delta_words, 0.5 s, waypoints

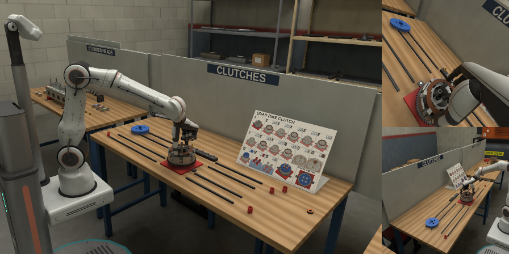R -36 656 1402, 0 100 1, 39 -1 92, 77, tips 21 0 176, 21 133 178, 9 64 89, -14 61 79, -31 59 72. Base. Camera 755, 1 36 93, 100 -2 0

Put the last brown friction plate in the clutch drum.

R down 5 tipaway 0 open 2t500498500i500501500m500500500r500500500l501499501 B500500500
